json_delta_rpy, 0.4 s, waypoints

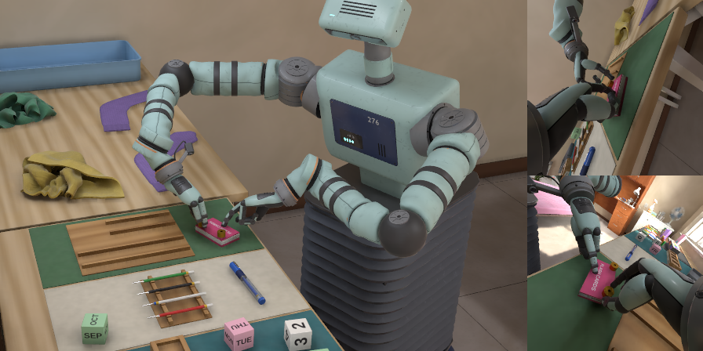R 512 -157 32, -28 13 -95, 26 96 6, 11, tips 13 23 104, 12 56 105, 6 37 62. L 451 -73 12, 37 -4 -93, -62 74 -27, 0, tips 28 -65 79, 24 -92 102, 5 -34 53. Base. Camera 1491 948 868, -66 -61 -44, -70 72 4

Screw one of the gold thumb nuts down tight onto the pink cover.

{"right": {"position": {"x": 1.3, "y": -0.4, "z": -2.4}, "rotation": {"roll": 3.1, "pitch": 12.1, "yaw": -8.8}, "thumb": {"thumb_x": 0.5, "thumb_y": 0.0, "thumb_z": -0.1}, "index": {"index_x": 0.3, "index_y": -0.3, "index_z": 0.1}}, "left": {"position": {"x": 0.5, "y": 1.6, "z": -12.8}, "rotation": {"roll": 2.9, "pitch": 1.5, "yaw": 0.0}, "thumb": {"thumb_x": 0.1, "thumb_y": 0.1, "thumb_z": 0.6}, "index": {"index_x": -0.3, "index_y": 27.5, "index_z": 4.9}, "middle": {"middle_x": 0.0, "middle_y": 0.0, "middle_z": -0.1}}, "base": {"forward": 0.0, "left": -0.2, "turn_left": 0.0}}
